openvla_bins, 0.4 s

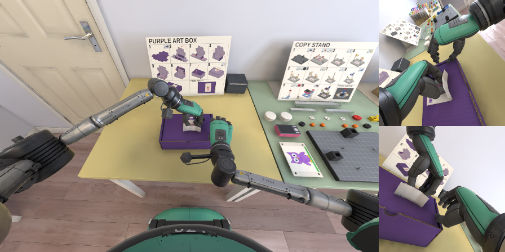R 97 14 529, 7 0 100, 10 -99 -1, 24, tips 16 28 124, 21 66 125, 4 66 125, -13 66 121, -28 69 110. L 17 3 545, 5 67 74, -98 16 -8, 10, tips 13 -36 124, 21 -59 125, 4 -62 127, -13 -59 121, -28 -61 109. Base. Head 0 45. Camera 1283, 0 -61 -79

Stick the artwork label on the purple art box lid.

127 127 127 128 128 128 99 128 127 128 128 128 128 128 128 128 128 128 128 128 128 128 126 141 119 128 128 128 27 129 129 129 128 128 128 128 130 127 128 128 128 128 128 128 128 128 128 128 128
